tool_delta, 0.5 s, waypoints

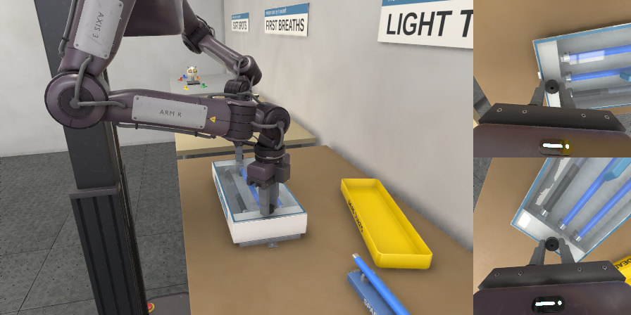R 64 397 669, 0 100 0, 59 0 80, 27. L -3 396 994, 0 100 1, -5 1 -100, 27. Base. Camera 483, -1 38 93, 100 3 0

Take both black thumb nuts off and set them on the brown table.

R501500498500500374473 L500500498500500373473 B500500500
